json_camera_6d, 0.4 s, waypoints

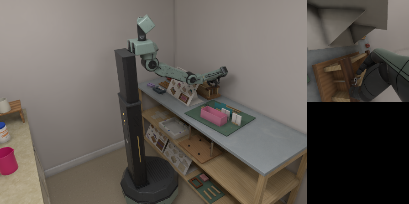R 601 -170 2277, 32 57 76, -80 -27 54, 24, tips 19 26 149, 19 86 150, 8 53 89, -13 49 79. Base. Camera 1080, -5 -88 -47
{"arm": {"position": [0.601, -0.170, 2.277], "rotation": [-0.513, 0.776, -0.366, -0.798, -0.274, 0.537], "gripper": 0.024, "thumb": [0.019, 0.026, 0.149], "index": [0.019, 0.086, 0.150], "middle": [0.008, 0.053, 0.089], "ring": [-0.013, 0.049, 0.079]}, "base": [0.000, 0.000, 0.000]}

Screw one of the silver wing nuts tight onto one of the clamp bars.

{"arm": {"position": [0.601, -0.171, 2.277], "rotation": [-0.513, 0.776, -0.366, -0.798, -0.274, 0.537], "gripper": 0.016, "thumb": [0.019, 0.032, 0.149], "index": [0.020, 0.079, 0.150], "middle": [0.008, 0.053, 0.089], "ring": [-0.013, 0.048, 0.080]}, "base": [0.000, 0.000, 0.000]}
